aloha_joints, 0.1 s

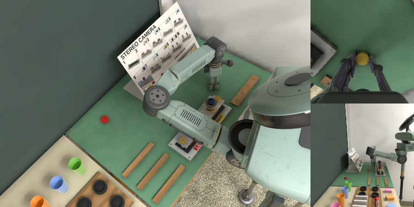R joints -2 106 87 117 74 85 36, 452 -366 842, 0 0 -100, 48 -88 0, 35. Torso joints 589. Base. Camera 244 468 2007, 30 -45 -84, -91 -40 -11
[-0.028, 1.855, 1.525, 2.036, 1.296, 1.485, 0.636, 0.29, 0.589, 0.000, 0.000, 0.000]

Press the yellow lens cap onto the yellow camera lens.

[-0.032, 1.867, 1.504, 2.032, 1.276, 1.499, 0.639, 0.23, 0.589, 0.000, 0.000, 0.000]
